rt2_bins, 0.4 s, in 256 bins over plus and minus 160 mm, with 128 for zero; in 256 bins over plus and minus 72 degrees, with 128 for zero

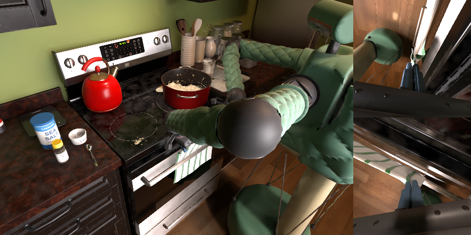R 361 281 887, 26 22 -94, 64 -77 0, 2. L 359 520 886, 0 -30 -95, 100 0 0, 2. Camera -168 1075 1628, 58 -56 -59, -68 -74 2

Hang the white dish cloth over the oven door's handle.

0 81 127 83 128 128 128 242 80 128 83 128 128 128 255
